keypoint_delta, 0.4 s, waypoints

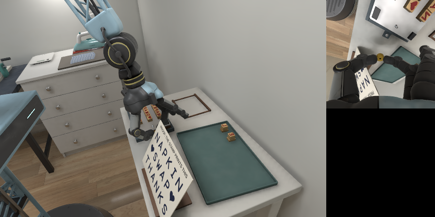R -73 430 494, 20 98 -10, 72 -8 68, 14, tips 0 -21 158, 30 109 169, 0 17 160, -30 111 168. Base. Camera 502, -7 57 82, 99 12 0

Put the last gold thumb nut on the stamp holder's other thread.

R457495488523499529489501519t500504498i500490506m500493497r500492505 B500500500
